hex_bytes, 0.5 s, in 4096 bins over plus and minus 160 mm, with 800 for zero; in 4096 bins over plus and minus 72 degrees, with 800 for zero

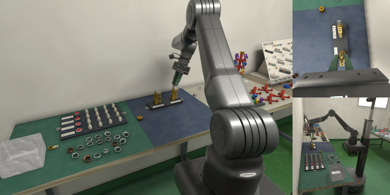R 162 430 995, -33 93 -14, -38 0 92, 19. Base. Camera 1358, -2 47 88, 100 3 0

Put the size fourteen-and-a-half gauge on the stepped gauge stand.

7987FB8F1800800800FFF800800800
